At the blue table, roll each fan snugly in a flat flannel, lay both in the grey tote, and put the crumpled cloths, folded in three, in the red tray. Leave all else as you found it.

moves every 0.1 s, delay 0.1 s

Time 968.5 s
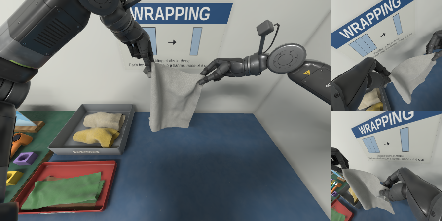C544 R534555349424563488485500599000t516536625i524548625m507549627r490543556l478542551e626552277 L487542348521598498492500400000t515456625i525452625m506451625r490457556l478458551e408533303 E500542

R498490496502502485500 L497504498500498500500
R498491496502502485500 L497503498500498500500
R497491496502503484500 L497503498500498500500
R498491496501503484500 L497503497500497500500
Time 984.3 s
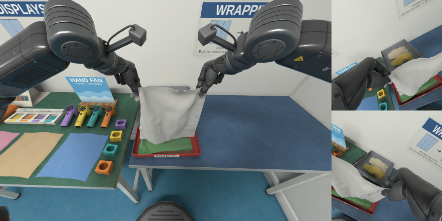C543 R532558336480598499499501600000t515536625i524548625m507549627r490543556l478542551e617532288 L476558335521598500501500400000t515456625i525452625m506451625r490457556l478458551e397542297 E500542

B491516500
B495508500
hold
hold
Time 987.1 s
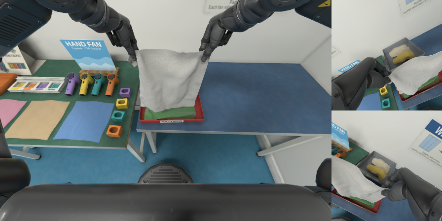C557 R532554339479598499499501600000t516536625i524548625m507549627r490543556l478542551e615527290 L476554338521598500501500400000t515456625i525452625m506451625r490457556l478458551e394537299 E500555

hold
hold
hold
hold
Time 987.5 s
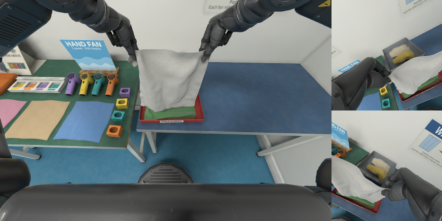C557 R532554339479598499499501600000t516536625i524548625m507549627r490543556l478542551e615527290 L476554338521598500501500400000t515456625i525452625m506451625r490457556l478458551e394537299 E500555

hold
hold
hold
hold
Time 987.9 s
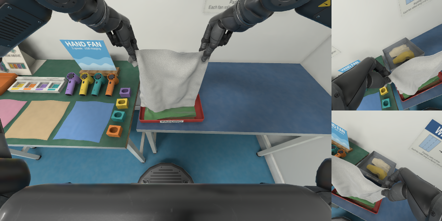C557 R532554339479598499499501600000t516536625i524548625m507549627r490543556l478542551e615527290 L476554338521598500501500400000t515456625i525452625m506451625r490457556l478458551e394537299 E500555

hold
hold
R502500497 L501500497
R504501494 L503501495
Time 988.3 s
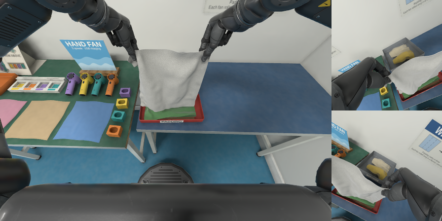C557 R532554339479598499499501600000t516536625i524548625m507549627r490543556l478542551e615527290 L476554338521598500501500400000t515456625i525452625m506451625r490457556l478458551e394537299 E500555

R507503491 L505503492
R509505489 L506505489
R510506489501501500500 L506506488
R509506489 L505506488
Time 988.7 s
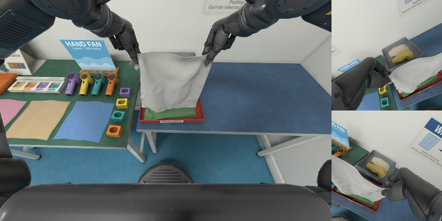C557 R534556336479598499499501600000t516536625i524548625m507549627r490543556l478542551e617529288 L478556335521598500501500400000t515456625i525452625m506451625r490457556l478458551e395538299 E500555

R507506488 L504507489
R505507488 L503507489500501500500
R504507488 L502507489
R502507488 L501507488
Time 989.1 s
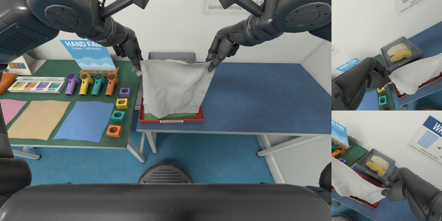C557 R537559332479598500499500600000t516536625i524548625m507549627r490543556l478542551e621531284 L479559331521598500500500400000t515456625i525452625m506451625r490457556l478458551e395539300 E500555

R501507487 L501508488
R500507487 L500508487
R500508487 L500508486
R500509487 L499508486
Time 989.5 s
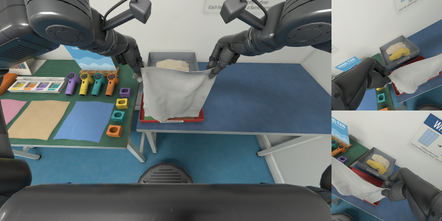C557 R538562327479598500499500600000t516536625i524548625m507549627r490543556l478542551e623532282 L480562327521598500500500400000t515456625i525452625m506451625r490457556l478458551e394540300 E500555

R499509488 L499509488
R499510489 L499510490
R499510492 L500511493
R500511495 L500511495
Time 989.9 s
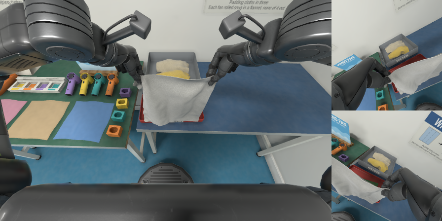C557 R538566323479598500499500600000t516536625i524548625m507549627r490543556l478542551e624534281 L480566323521598500500500400000t515456625i525452625m506451625r490457556l478458551e394541299 E500555

R500512497 L500512497
R500513497 L500513497
R500514498 L499514498
R499514498 L499514498
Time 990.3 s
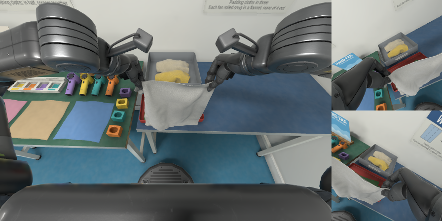C557 R538571322479598500499500600000t516536625i524548625m507549627r490543556l478542551e625536281 L480571322521598500500500400000t515456625i525452625m506451625r490457556l478458551e393544299 E500555

R499512499 L499512499
R500509499 L500509499
R500505499
R500502499 L500501499
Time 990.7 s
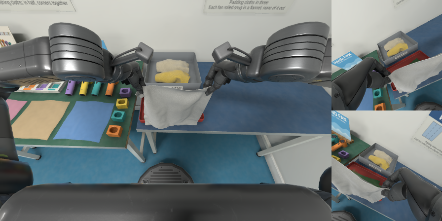C557 R538576322479598500499500600000t516536625i524548625m507549627r490543556l478542551e625538281 L480576321521598500500500400000t515456625i525452625m506451625r490457556l478458551e393547299 E500555

hold
hold
hold
hold
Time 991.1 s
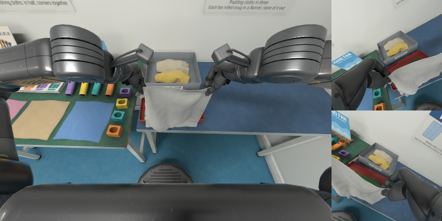C557 R538576322479598500499500600000t516536625i524548625m507549627r490543556l478542551e625538281 L480576321521598500500500400000t515456625i525452625m506451625r490457556l478458551e393547299 E500555

R500499500 L500500500
hold
hold
L499499500
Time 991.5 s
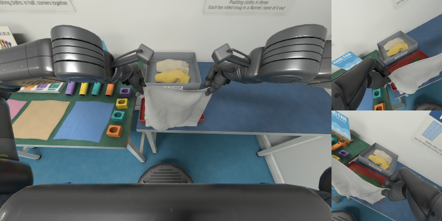C557 R538576322479598500499500600000t516536625i524548625m507549627r490543556l478542551e625538281 L480576321521598500500500400000t515456625i525452625m506451625r490457556l478458551e393547299 E500555

hold
hold
hold
hold
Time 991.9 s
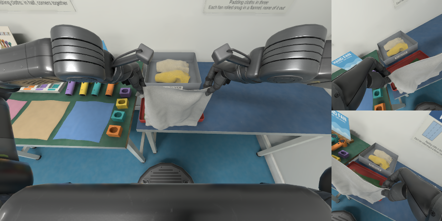C557 R538576322479598500499500600000t516536625i524548625m507549627r490543556l478542551e625538281 L480576322521598500500500400000t515456625i525452625m506451625r490457556l478458551e393547299 E500555

hold
hold
hold
hold
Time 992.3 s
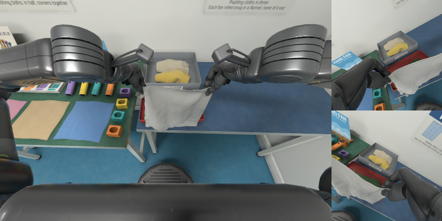C557 R538576322479598500499500600000t516536625i524548625m507549627r490543556l478542551e625538281 L480576322521598500500500400000t515456625i525452625m506451625r490457556l478458551e393547299 E500555

hold
hold
hold
hold
